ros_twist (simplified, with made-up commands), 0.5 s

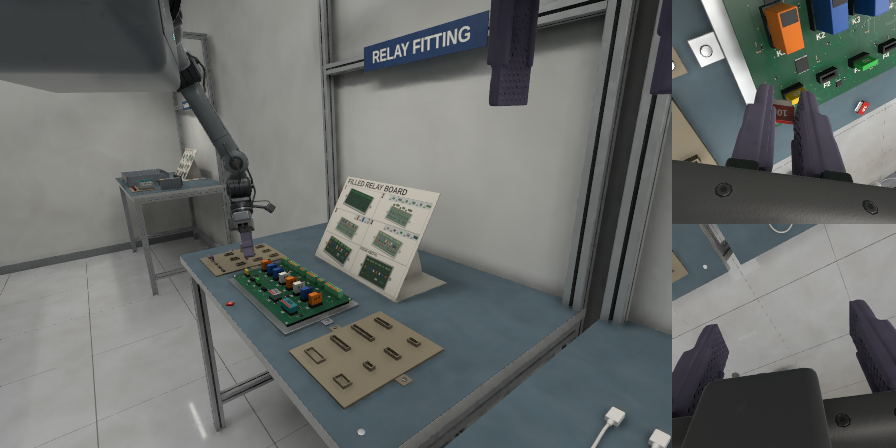R 330 -359 462, 0 0 -100, 0 -100 0, 94. L 192 518 73, 1 -42 -91, -17 -89 41, 18. Base. Camera 115 -525 443, 31 91 -28, 94 -34 -4

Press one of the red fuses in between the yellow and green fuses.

right_twist: {linear: {x: 0.000, y: 0.000, z: 0.000}, angular: {x: 0.00, y: 0.00, z: 0.00}}
right_gripper: {position: 0.094}
left_twist: {linear: {x: 0.018, y: -0.113, z: -0.032}, angular: {x: 0.65, y: 1.05, z: 0.52}}
left_gripper: {position: 0.000}
cmd_vel: {linear: {x: 0.000, y: 0.000}, angular: {z: 0.000}}
